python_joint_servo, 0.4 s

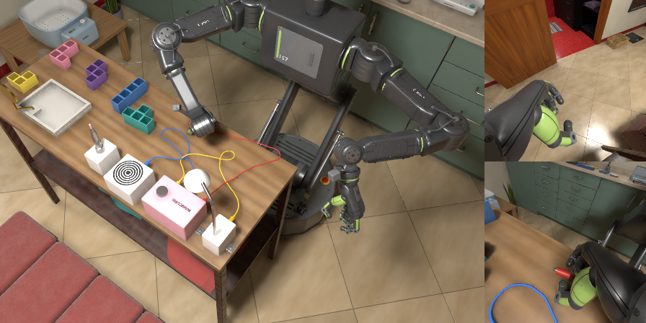R joints 93 29 -127 97 -73 94 61, 349 -258 0, 8 -43 -90, -98 -19 0, 16, tips 17 25 106, 17 69 108, 6 43 74, -10 40 66, -21 39 59. L joints 91 70 -92 117 -128 88 -40, 499 369 151, 44 -23 -87, -16 -97 17, 21, tips 17 -22 106, 17 -72 107, 7 -43 75, -10 -40 66, -22 -39 59. Torso joints 382. Base. Camera 1119 429 1277, -48 -29 -83, -55 83 3
right.servo_j([1.621, 0.498, -2.220, 1.699, -1.278, 1.648, 1.066])
right.gripper.move(0.016)
right.move_thumb(0.017, 0.025, 0.106)
right.move_index(0.017, 0.069, 0.108)
right.move_middle(0.006, 0.043, 0.074)
right.move_ring(-0.010, 0.040, 0.066)
right.move_little(-0.021, 0.039, 0.059)
left.servo_j([1.581, 1.228, -1.607, 2.045, -2.230, 1.536, -0.695])
left.gripper.move(0.021)
left.move_thumb(0.017, -0.022, 0.106)
left.move_index(0.017, -0.072, 0.107)
left.move_middle(0.007, -0.043, 0.075)
left.move_ring(-0.010, -0.040, 0.066)
left.move_little(-0.022, -0.039, 0.059)
torso.move(0.382)
base.move(0.000, 0.000, 0.000)

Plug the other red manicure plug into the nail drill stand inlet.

right.servo_j([1.613, 0.495, -2.222, 1.692, -1.286, 1.641, 1.062])
right.gripper.move(0.012)
right.move_thumb(0.017, 0.030, 0.106)
right.move_index(0.017, 0.064, 0.107)
right.move_middle(0.007, 0.044, 0.073)
right.move_little(-0.021, 0.039, 0.060)
left.move_thumb(0.016, -0.021, 0.107)
left.move_index(0.017, -0.073, 0.107)
left.move_ring(-0.010, -0.040, 0.065)
left.move_little(-0.021, -0.039, 0.060)
